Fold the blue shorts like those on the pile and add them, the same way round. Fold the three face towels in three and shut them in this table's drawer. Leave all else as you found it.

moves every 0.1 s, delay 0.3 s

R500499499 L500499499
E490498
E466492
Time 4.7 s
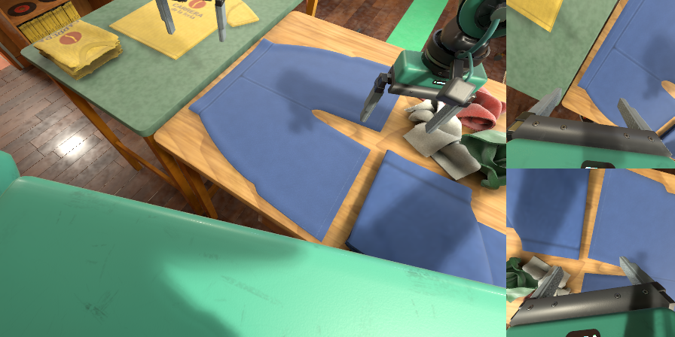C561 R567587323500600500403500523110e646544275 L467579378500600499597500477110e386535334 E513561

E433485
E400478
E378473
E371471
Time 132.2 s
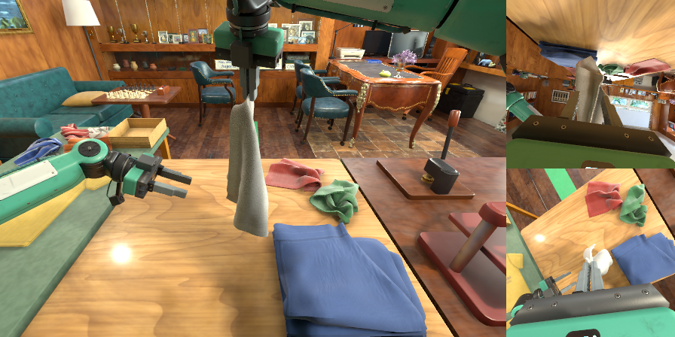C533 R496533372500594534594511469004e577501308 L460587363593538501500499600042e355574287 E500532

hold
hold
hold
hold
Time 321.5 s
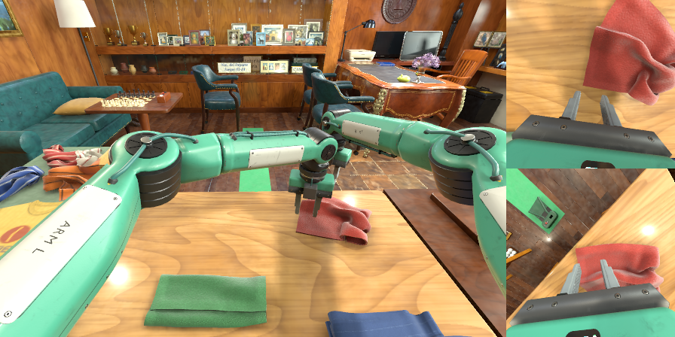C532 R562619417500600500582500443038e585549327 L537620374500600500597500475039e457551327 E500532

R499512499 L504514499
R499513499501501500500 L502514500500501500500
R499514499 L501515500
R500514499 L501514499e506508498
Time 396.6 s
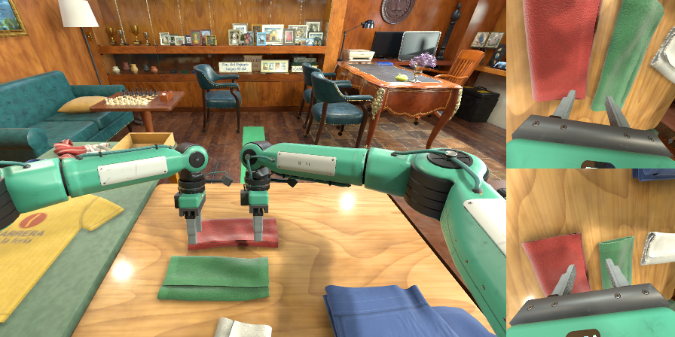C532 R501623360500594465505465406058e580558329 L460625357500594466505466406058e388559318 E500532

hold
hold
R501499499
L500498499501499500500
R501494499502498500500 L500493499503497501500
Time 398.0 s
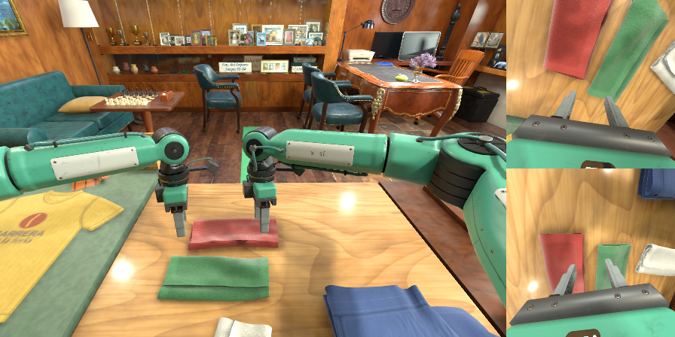C532 R504610360501599483524483404055e588548327 L451610354500599487529487405055e374548307 E500532

R513484501505483501500 L476484487503485502500
R514484501505484502500 L474484486503486501500
R516484501505484502500 L472484485504486501500e478496474
R516485501504484501500 L471484485504485501500e479496473
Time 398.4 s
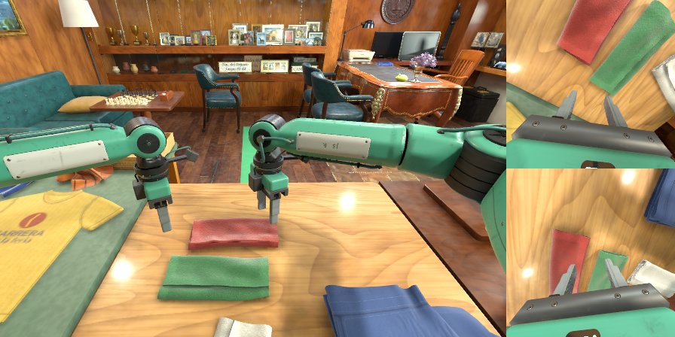C532 R509603361502600492550492414052e593544324 L441602350500600494552495415052e366546298 E500532

R513487501504487501500 L476487486503488501500e483498477
R510491500503491501497 L482491490502492501497e489500484
R506495500501495500500 L491495495e495500493
L498498498500498500500
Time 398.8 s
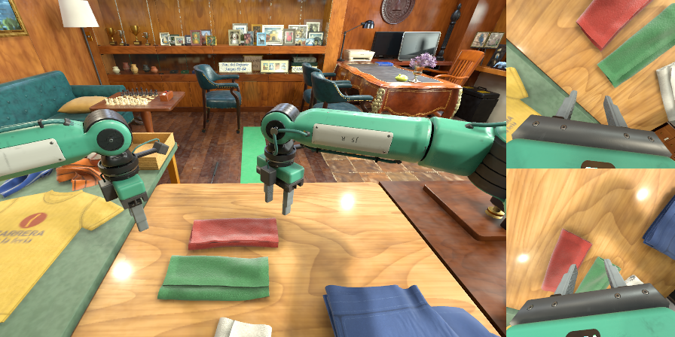C532 R515597362501600498567498426052e599542322 L430597345500600499567499426052e356545287 E500532

hold
hold
hold
hold
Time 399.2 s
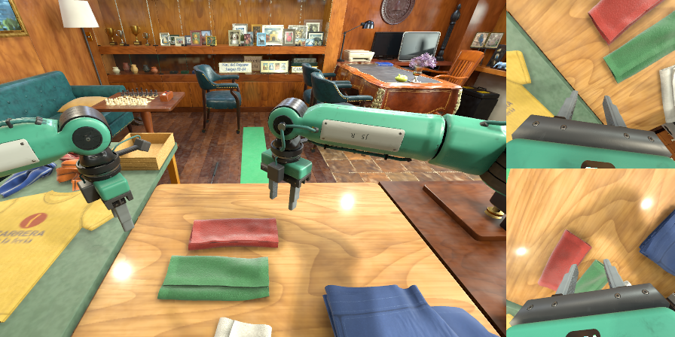C532 R517596362501600500572500430049e601542321 L427596343500600501572501430049e355545284 E500532

B498500500
B493500500
B487499500
B479499500
B472499500
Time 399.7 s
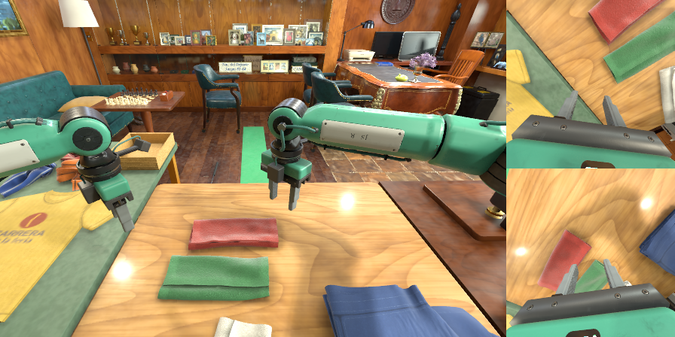C532 R517596362501600500571499430049e601542320 L427596342500600500572500430049e355545283 E500532

B465499500
B459498500
R501499499 B453498500
B448498501
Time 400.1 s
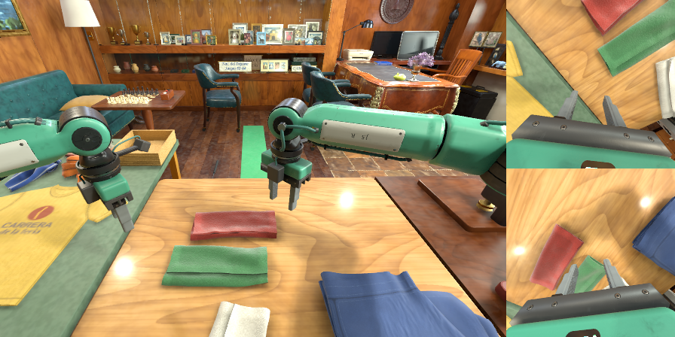C532 R517596362501600500571499430049e601542321 L427596342500600500572500430049e355545284 E500532

B443498501
B438497500
B434497500
B432497501
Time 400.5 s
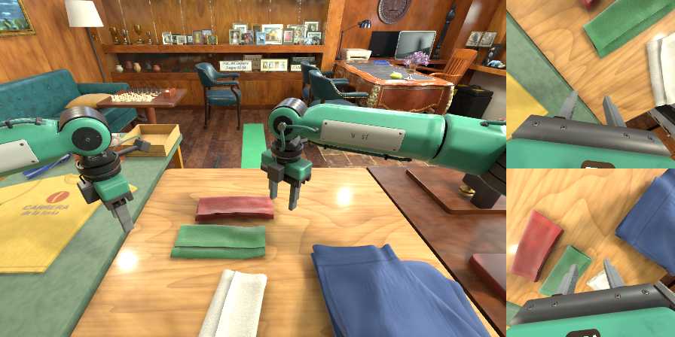C532 R517596362501600500571499430049e601542321 L427596342500600500572500430049e355545284 E500532

B430497501
B428497500
B427497500
B428497501
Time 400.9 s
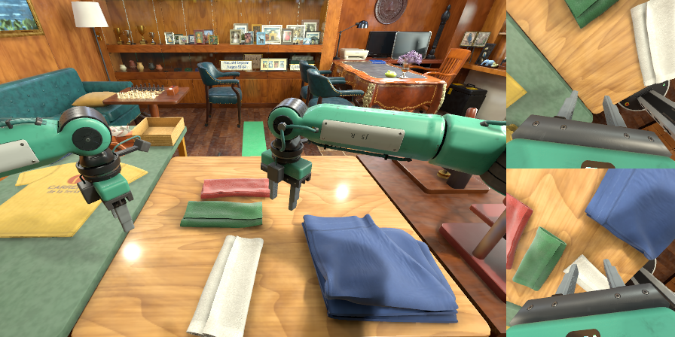C532 R517596362501600500571500430049e601542321 L427596343500600501572501430049e355545284 E500532

B428497501
B429498500
B432498500
B435497500
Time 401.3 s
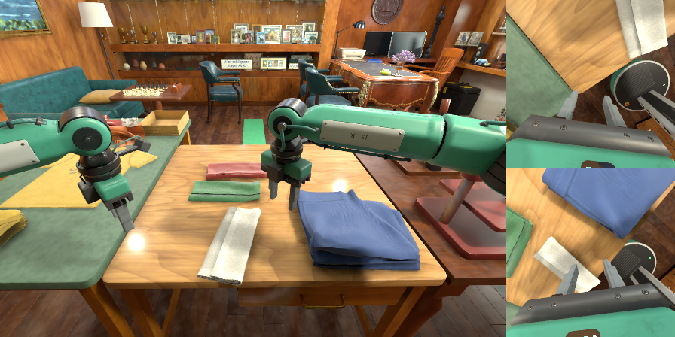C532 R517596362501600500571500430049e600542325 L427596343500600501572500430049e355545288 E500532

B438497501
B442498501
B447498500
B453498500
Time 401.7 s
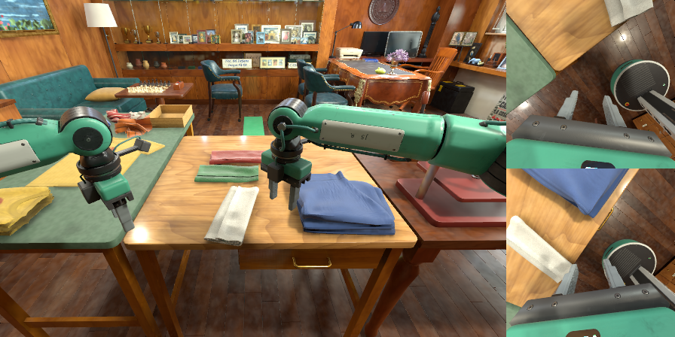C532 R517596363501600500571500430049e600542321 L427596343500600501572500430049e355545285 E500532

B459498500
B465499500
B472499500
B479499500
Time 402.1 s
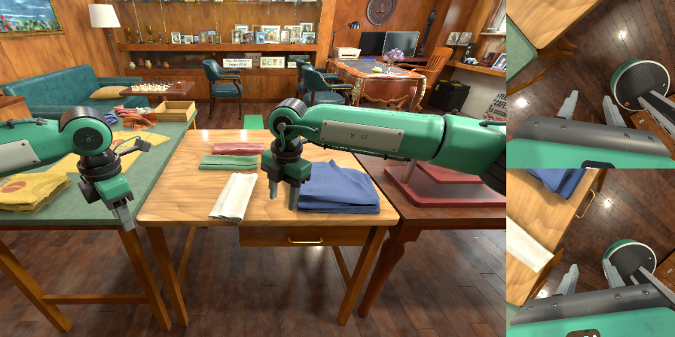C532 R517596363501600500571500430049e600542322 L427596343500600501572501430049e355545285 E500532

B486499500
B493500500
hold
hold
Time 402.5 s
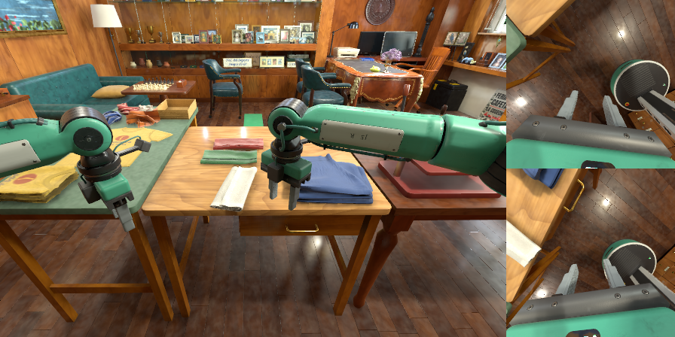C532 R517596363501600500571500430049e600542322 L427596343500600501572501430049e355545285 E500532

hold
hold
hold
E493510
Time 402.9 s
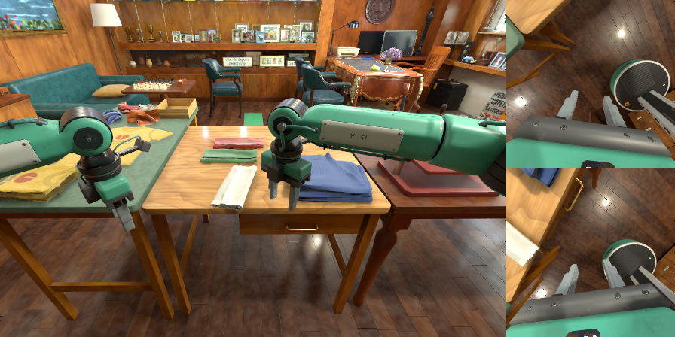C532 R517596362501600500571499430049e601542321 L427596343500600500572500430049e355545284 E500532

E479527
E467542
E468540
L501499499
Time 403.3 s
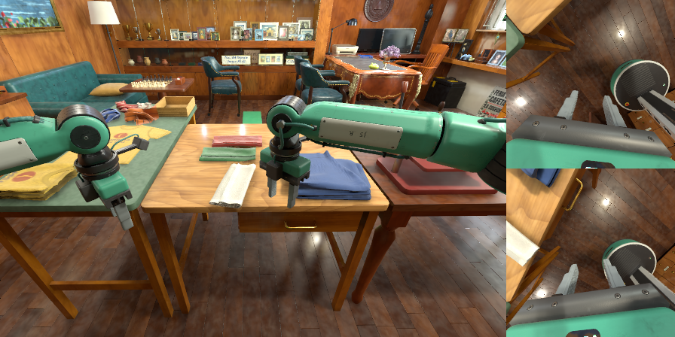C534 R513595363501600500573500432049e598541324 L424595341500600501573500432049e353544280 E498534

hold
hold
hold
hold
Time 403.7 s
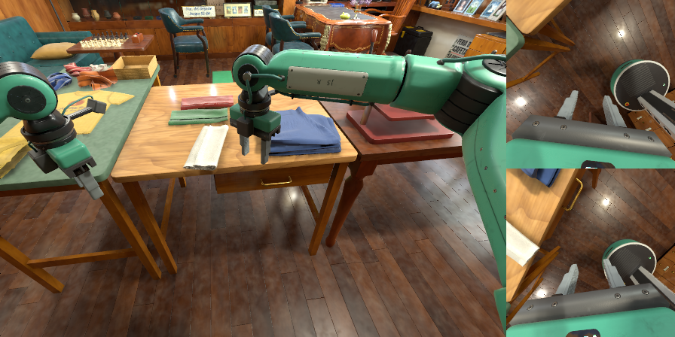C542 R498592365501600500580500440049e587538335 L412592333500600500580500441049e348541266 E492542

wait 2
R507498499500498500500 L509503503502502501500
R515496498500496500500 L518508508505504502500
R523494498500493500500 L528514512508506503500
R528493497500491501500 L535517515511507503500
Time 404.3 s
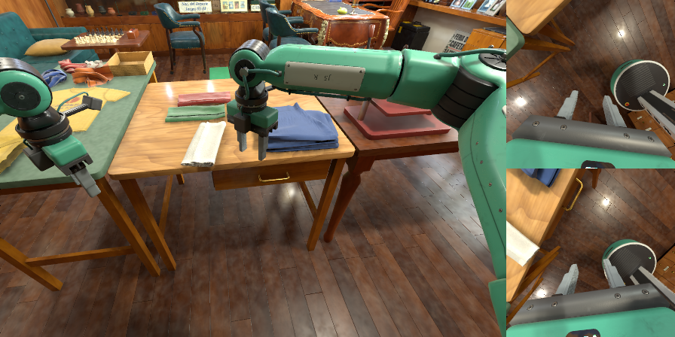C542 R500592365501600500582499442049e588538336 L414593334499600503579502439049e349541266 E492542

R529492497500491501500 L538520517511508503500
R529493496500491500500 L539520517511508503497e520502531
R528494496500491500500 L539520517511508503500e522501531
R527494497500492500500 L539519516511508503500e522503530
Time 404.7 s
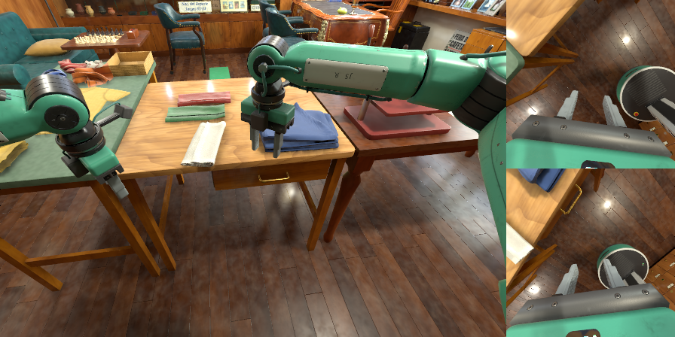C542 R511589364500600500588500453049e597538332 L428601341495598517572515432049e354542276 E492542

R527494497500492500500 L539519516511508503500e525506531
R526494496499492500500 L538519516511507503500e527508531
R525496496499492500500 L538519516511507504500e529509531
R524496497500492500500 L538519516512507504497e533511531
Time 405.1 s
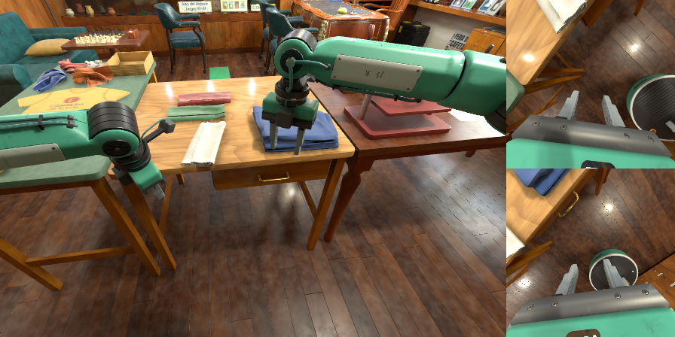C542 R522586363500600500593500464049e607538327 L445610349494594533563530428046e364543290 E492542

R524496496500493500500 L538520516512507506500e536510531
R523496496500494500500 L537519515512507507500e540509530
R522496496500494500500 L538519514511507507500
R521497496500494500500 L538519513511506507500
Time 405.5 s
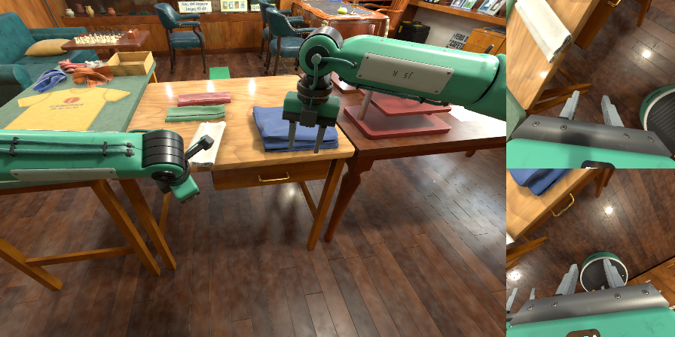C542 R533585362499600500597500475049e616540322 L461619356491587549552546428043e378547303 E492542

R521497496500494500500 L538519513511506507500
R521497496500495499500 L537518513512506507497
R520497496500495499500 L537518513512506507500e545514518
R520497496500494500500 L538518514512506507500e549513516
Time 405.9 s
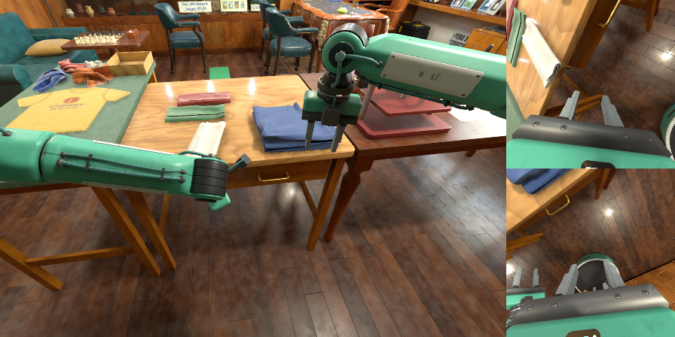C542 R541584361499600500599501483049e623541317 L476626361488578562542560432043e396552314 E492542

R520498496500493500500 L538518514512506507500
R519498496500493500500 L536518514512507507500
R517497496500493500500 L533516514513507508500
R516498496500493500500 L530514515513506508500
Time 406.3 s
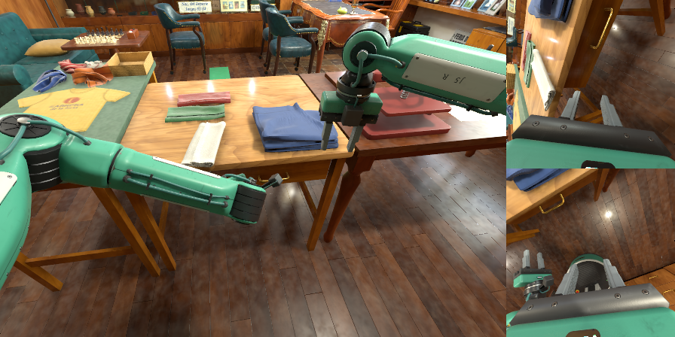C542 R551584360500600500600500493049e629542312 L494636369487563577527577442040e416558321 E492542

R517499496500494500500 L531515517511505507497e544516502
R519499497500494499500e510501489 L532517521509503505500e542521499
R519498497500494499500 L532517523508502505500e534537495
R517498497500494500500 L529516524508502505500e526547491
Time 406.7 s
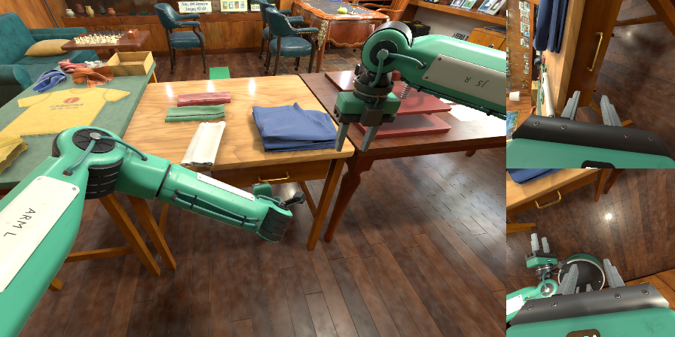C542 R559582359499600500600501503049e634543307 L508642376488547587513588454037e435565323 E492542

R513500497500494500500 L520514522507502504500e517545490
R508499498500494500500 L510507519506501504500e510532491
L503502511504501502500
hold
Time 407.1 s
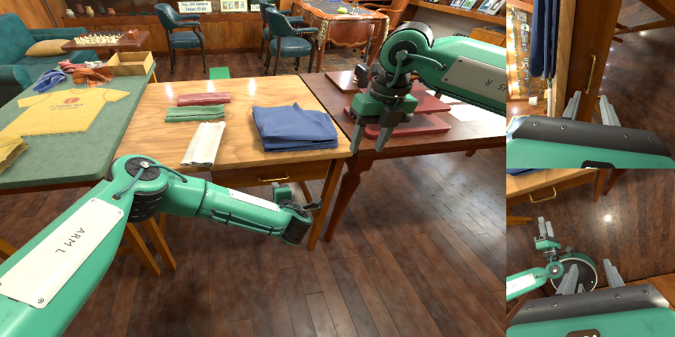C542 R565583358500600500599500512049e638545302 L520650386487537592506593464037e446582320 E492542

R499499499
hold
hold
hold
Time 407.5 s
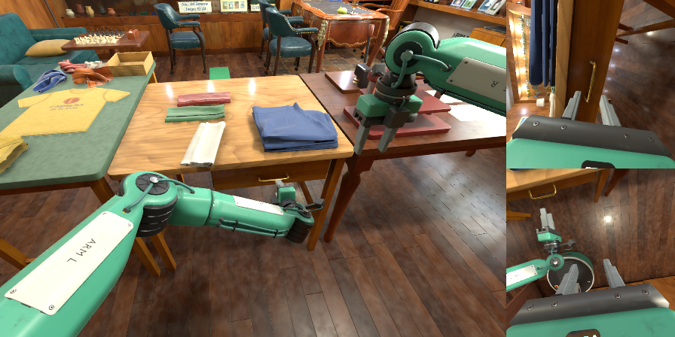C542 R566584358500600500599500514049e639545301 L520650388487534593505594466037e448586319 E492542

L498499500
R498498499 L497500500
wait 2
R499499499
hold
